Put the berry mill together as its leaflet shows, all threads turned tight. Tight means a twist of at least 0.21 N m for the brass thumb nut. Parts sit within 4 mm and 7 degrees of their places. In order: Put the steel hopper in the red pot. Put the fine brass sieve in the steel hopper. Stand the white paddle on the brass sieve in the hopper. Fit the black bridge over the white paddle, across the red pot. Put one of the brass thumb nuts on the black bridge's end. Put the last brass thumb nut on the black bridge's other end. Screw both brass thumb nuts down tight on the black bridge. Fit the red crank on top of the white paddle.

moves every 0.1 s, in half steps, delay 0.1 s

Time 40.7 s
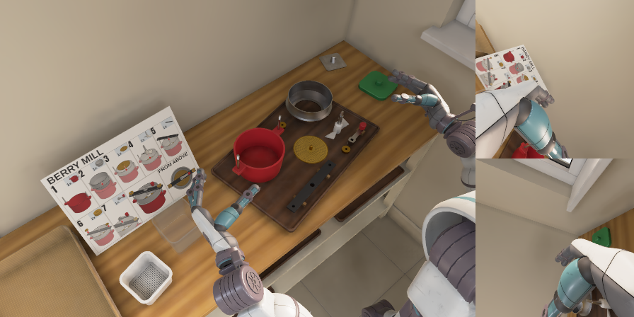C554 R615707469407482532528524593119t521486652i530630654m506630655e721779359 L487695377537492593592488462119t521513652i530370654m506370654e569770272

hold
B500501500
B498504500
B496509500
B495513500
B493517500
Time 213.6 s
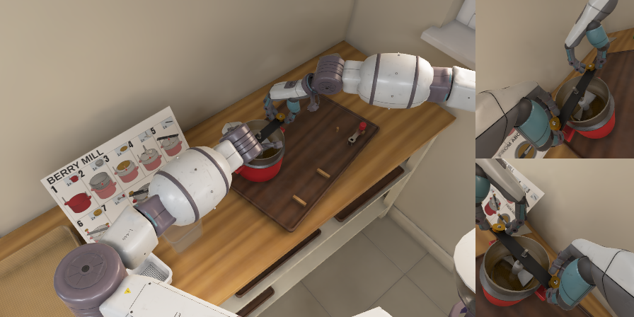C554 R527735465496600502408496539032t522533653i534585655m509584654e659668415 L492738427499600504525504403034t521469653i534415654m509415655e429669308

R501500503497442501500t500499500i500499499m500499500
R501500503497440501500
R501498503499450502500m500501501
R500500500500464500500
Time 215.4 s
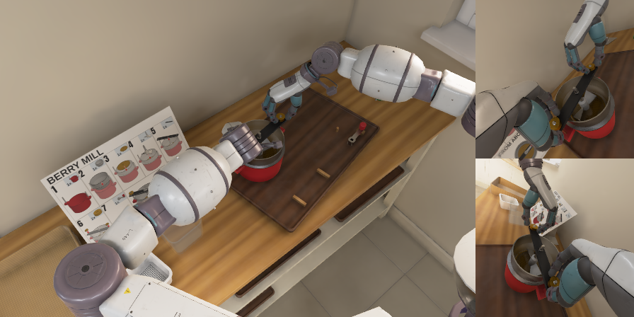C554 R527736466496600500400496495024t521534653i534577655m509580655e653678415 L492738427499600504525504403034t521469653i534415654m509415655e429670308

R502500501500524500500t502524494i498492497m499488496
R499500502500526500500t503522494m499488496
R499498502500526500500
R499500502502526501500t504523493i498490497m499486495
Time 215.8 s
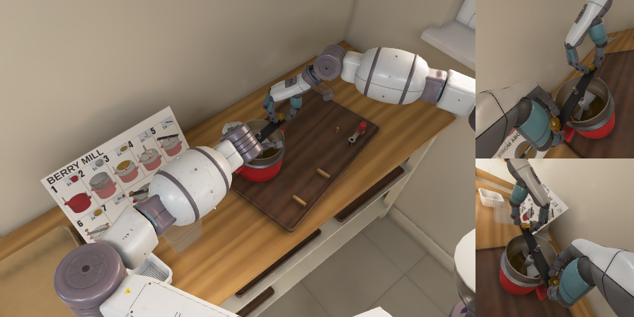C554 R528736466496600500401496512020t520538653i534576654m509579655e656676415 L492738427499600504525504403034t521469653i534415654m509415655e429670308

R499500502502526501500t505526492i498489497m499484494e513476500
R499498502500524500500t506528490i498489496m499483493
R499498504500520500500t508528490
R501500504500514500500
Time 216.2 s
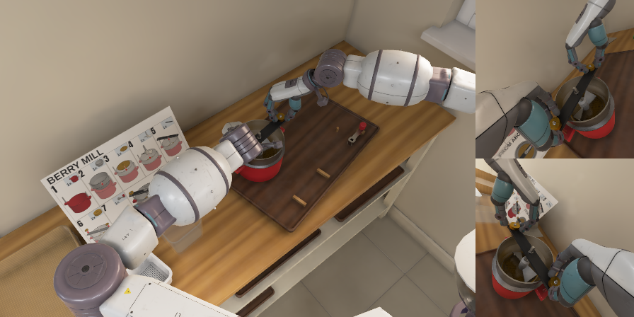C554 R527736465496600501405496531019t517538653i534574654m509580655e659671415 L492738427499600504525504403034t521469653i534415654m509415655e429669308

R501498504500510500500
R501498504502510501500
R501498504502510501500t510528490
R499500502498498499500
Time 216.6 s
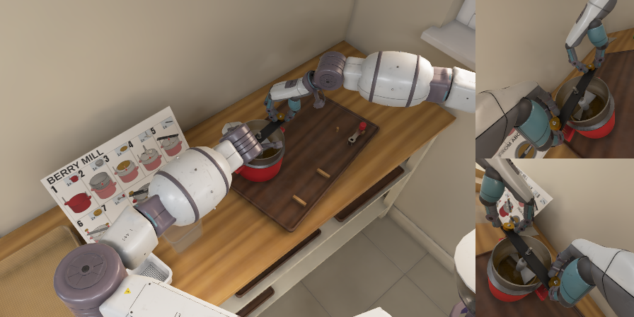C554 R527736465496600502407495538019t517538653i534575654m509580655e660670415 L492738427499600504525504403034t521469653i534415654m509415655e429669308

R499500502498494499500
hold
Rt511528490
hold
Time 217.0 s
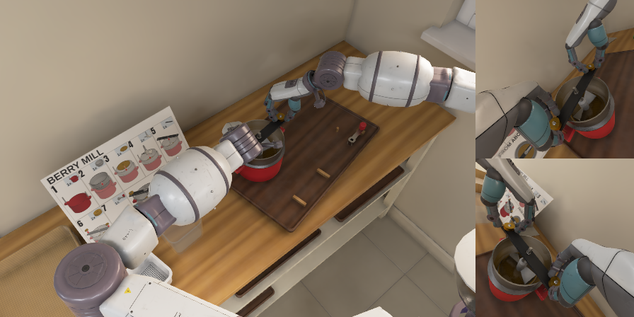C554 R527736465496600501407496535019t519538653i534575654m509580655e659671415 L492738427499600504525504403034t521469653i534415654m509415655e429669308

Rt507517495i498494498m500489496
Rt500503499i500499499m500498499
Rt499500500i500501500m500501500
Rt499500500
Rt500500499i500501500m500501500
Rt500500499i500501500
Rt500497500i500504500m500504500
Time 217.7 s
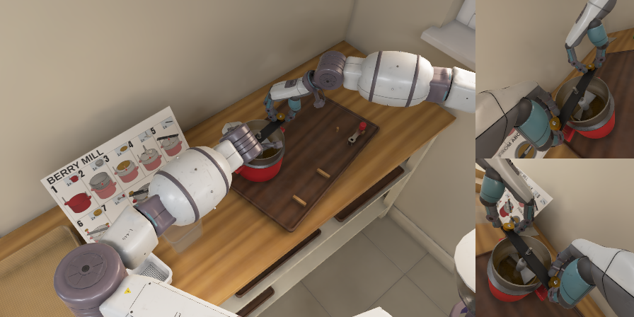C554 R527736466496600501407496536024t518535653i534577654m509582656e659671415 L492738427499600504525504403034t521469653i534415654m509415655e429669308

Rt502494500i499508500m500505499
Rt503495500i499509500m500503499
Rt503498500i499505500
Ri500501501
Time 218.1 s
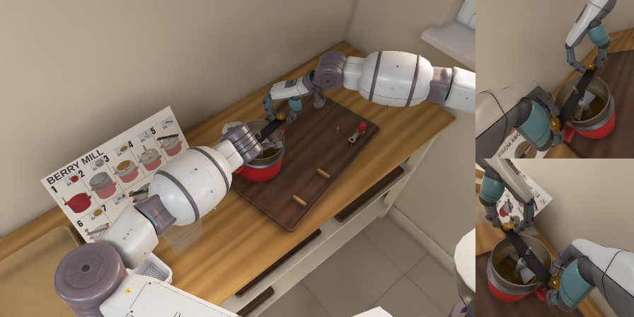C554 R527736466496600501407496536035t521530653i533586654m509586655e659671415 L492738427499600504525504403034t521469653i534415654m509415655e429669308

hold
Rm500499500
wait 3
R503474499t500501501i500497500m500497500 L500476500t500502500i500498501m500498500
R509452499502500501500t500500501i500498500m500499500 L501450498
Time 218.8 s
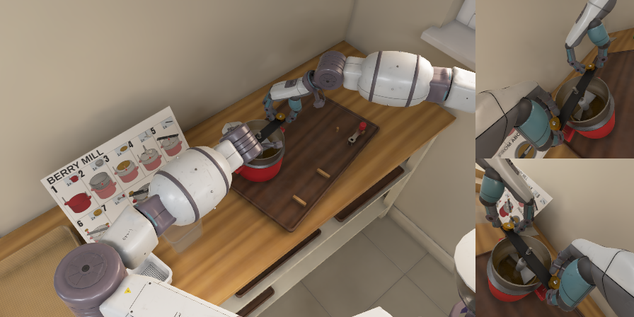C554 R527734465496600501407496536034t521531653i534584655m509584655e659670415 L492736427499600504525504403034t521469653i534415655m509414655e429669308

R540448500508502502500t501507499i500495499m500496499 L501426490502500501500i500499500
R578472498511504506500t500502500i500499500m500499500e586482481 L502420473504500501500e489466475
R601498501515506507500t500503499i500498499m500498499e608496472 L507432446510500503500e480474450
R605516500516504509500t500499500i500501500m500501500e608510465 L511450420515500505500e476488425
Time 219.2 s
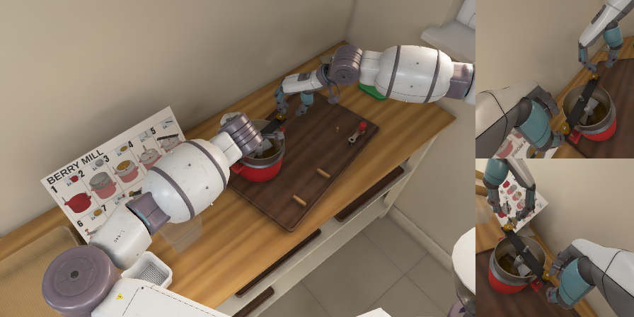C554 R541727466493599510408489538027t521534653i534581655m509582654e675666411 L493720421497600508525509404037t521471653i534414655m509413655e426663302

R599542498515504507500e600524463 L508470404518500504500e474500410
R592552500511504506500m500501501e588526461 L505476401520500504500e476502406
R586562500504504501500e572526464 L503484406517500506500e482504412
R587560505498506499500e559518466 L505486420513500504500
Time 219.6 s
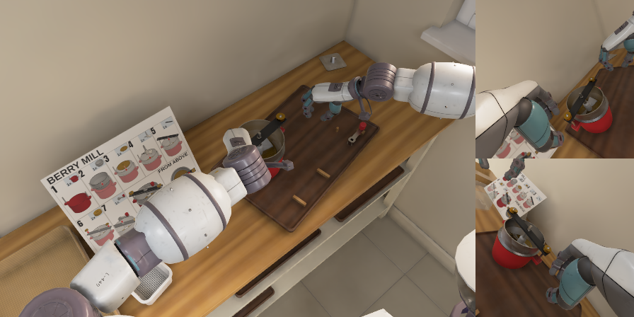C554 R562738466489598518410482539028t521534653i534582654m509583655e695672403 L494714401494597523525523406037t521471653i534414655m509413655e421663282

R588562507491506495500e549512472 L504488440510500503500
R590562508487504494500e541510476 L505492458508500502500
R587566505483504493500e535512477 L503498470504500501500
R582554507485504493500e530508478 L502496480504500501500
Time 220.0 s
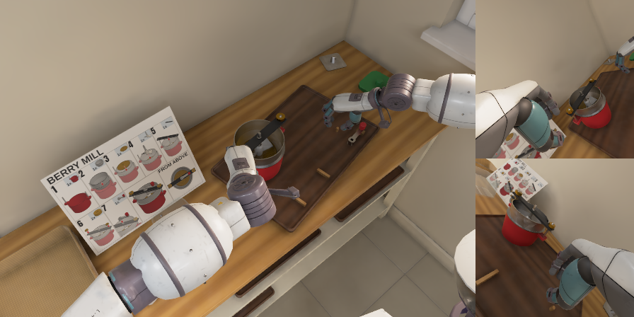C554 R581751467493599510411489544028t521534653i534582654m509582655e705674397 L495712391492595529524530408037t521471653i534414655m509413655e420664272

R572548506487504494500e524508483 L499498489
R558544502489504494500e519510487
R537532503e511508493
R518522504
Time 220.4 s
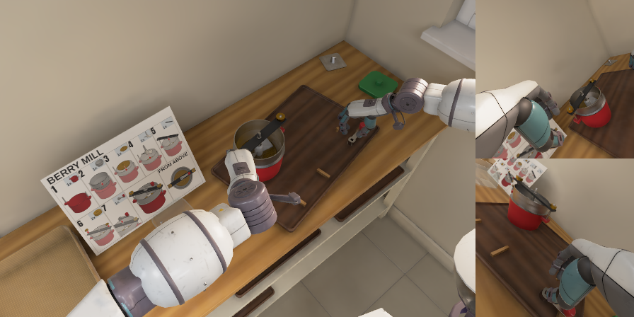C554 R593760468496600503412495547028t521534653i534582654m509582655e709676394 L495712390492595530524531408037t521471653i534414655m509413655e420664270

R506520500498500499500 L500502500
R500514500
hold
hold
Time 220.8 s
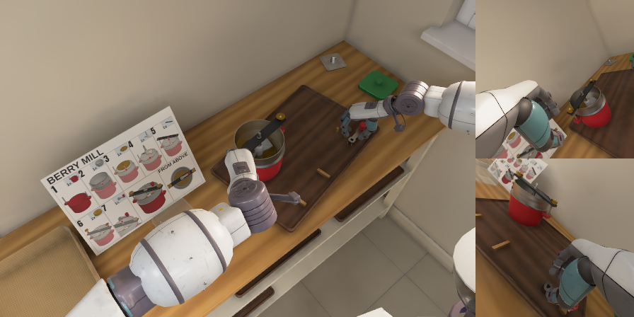C554 R594763468497600502412496547028t521534653i534582654m509582655e709677394 L495712390492595530524531408037t521471653i534414655m509413655e420664270

hold
hold
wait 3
R501520498
R501536496501502498500
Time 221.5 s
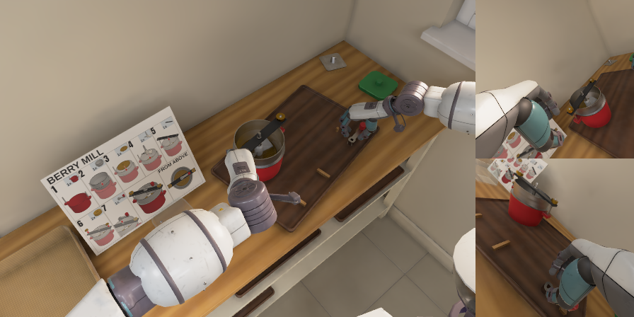C554 R594765468497600503412496547028t521534653i534582654m509582655e709678394 L495712390492595530524531408037t521471653i534414655m509413655e420664270

R501538496
R500524500
R500518500
R500512500
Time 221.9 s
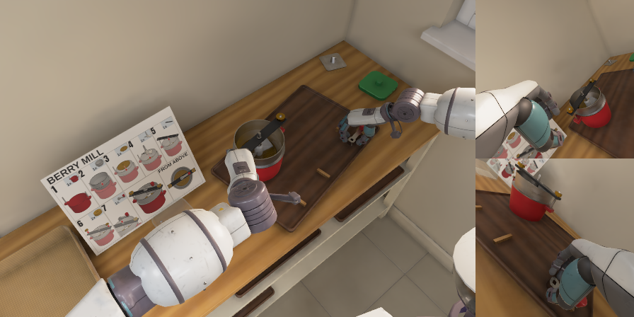C554 R594771468497600503412496548028t521534653i534582654m509582655e707681394 L495712390492595530524531408037t521471653i534414655m509413655e420664270

hold
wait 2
Rt500502500i500497500m500496499
Rt500504500i500495500m500494499
Rm500495500
